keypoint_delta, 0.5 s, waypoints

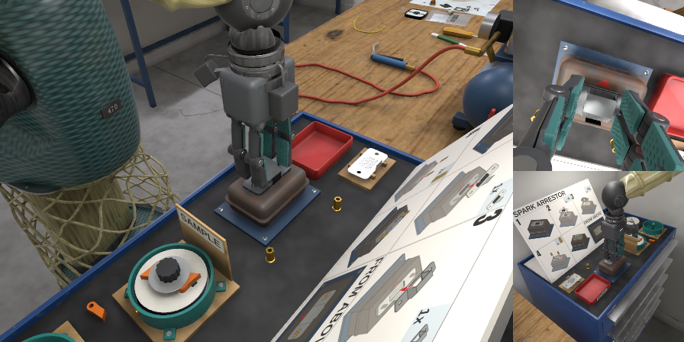R -9 352 413, 1 100 0, 66 -1 75, 42. Camera 438, -4 67 74, 100 5 0

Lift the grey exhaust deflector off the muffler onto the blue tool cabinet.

R499500500528500531474501469
